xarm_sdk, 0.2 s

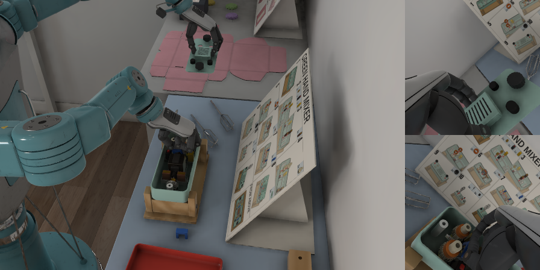R 558 -54 86, 0 1 -100, 99 -17 0, 0, tips 19 45 101, 20 57 105, 6 44 66. L 623 340 146, 1 -3 -100, -99 17 -2, 41, tips 16 -19 124, 23 -75 125, 6 -75 125. Base. Camera 603 -784 768, 1 76 -65, 100 -2 -1
right.set_servo_cartesian([558.1, -54.0, 86.1, -180.0, -0.4, 80.4])
right.set_gripper_position(0)
right.move_thumb(19.2, 45.3, 100.7)
right.move_index(20.2, 56.5, 105.4)
right.move_middle(6.5, 43.9, 66.1)
left.set_servo_cartesian([623.4, 339.8, 146.4, -179.0, -1.3, -99.7])
left.set_gripper_position(367)
left.move_thumb(15.9, -19.0, 124.2)
left.move_index(23.4, -75.5, 125.5)
left.move_middle(5.7, -75.3, 125.4)
base.move(0.0, 0.0, 0.0)

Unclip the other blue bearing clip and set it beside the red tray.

right.set_servo_cartesian([554.6, -53.2, 89.1, -179.7, -0.3, 80.7])
right.move_thumb(18.2, 44.3, 102.7)
right.move_index(20.3, 50.5, 102.4)
right.move_middle(6.5, 43.9, 67.1)
left.set_servo_cartesian([623.2, 339.9, 146.7, -179.0, -1.4, -99.7])
left.set_gripper_position(237)
left.move_thumb(17.9, -58.0, 110.2)
left.move_index(22.5, -55.3, 120.5)
left.move_middle(5.5, -55.7, 118.4)
base.move(-0.2, 0.0, 0.0)
